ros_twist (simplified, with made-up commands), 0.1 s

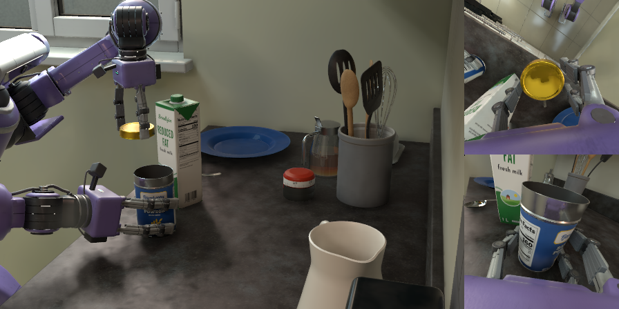R 590 -247 1018, 68 68 -26, 71 -71 0, 78. L 494 -15 1123, 0 -1 -100, -55 83 -1, 82. Camera 893 -1388 1563, -12 93 -34, 99 12 -1

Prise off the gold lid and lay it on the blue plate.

right_twist: {linear: {x: 0.000, y: 0.000, z: 0.000}, angular: {x: 0.00, y: 0.00, z: 0.00}}
right_gripper: {position: 0.068}
left_twist: {linear: {x: 0.124, y: 0.193, z: -0.044}, angular: {x: -0.03, y: 0.04, z: -0.09}}
left_gripper: {position: 0.073}
